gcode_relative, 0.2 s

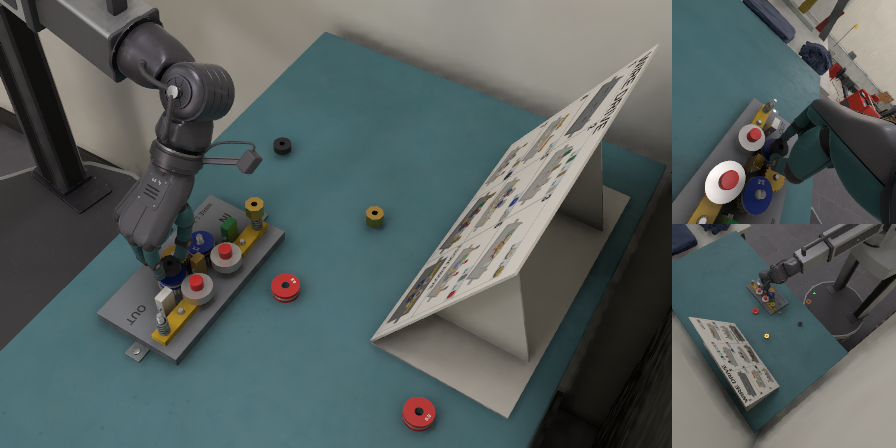R 669 -89 60, 0 1 -100, 10 -100 -1, 5, tips 16 30 121, 15 66 123, 7 33 70, -8 28 64, -17 31 57. Base. Camera 1230 -417 890, -41 48 -77, 75 66 1

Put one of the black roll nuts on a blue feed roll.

G91 G1 X0.2 Y-0.3 Z2.5 A0.0 B0.0 C0.0 S0.4
M100 (thumb) -1.0 -0.6 -0.3
M100 (index) -0.3 1.6 0.3
